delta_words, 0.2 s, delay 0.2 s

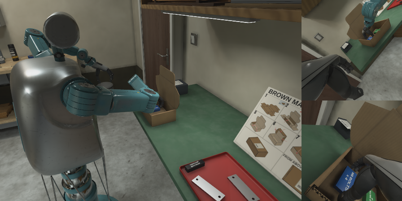R -15 617 1115, 0 100 0, 93 0 36, 82, tips 15 -2 124, 21 95 125, 4 95 125. L -337 492 1289, 5 100 1, -98 5 -18, 60, tips 15 -10 124, 21 -84 125, 4 -85 125. Base. Camera 1496, -2 46 89, 100 5 0

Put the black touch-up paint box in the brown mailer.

R right 8 up 72 near 27 ccw 2 close 1t500500500i500499500m500499500 L right 0t499500500
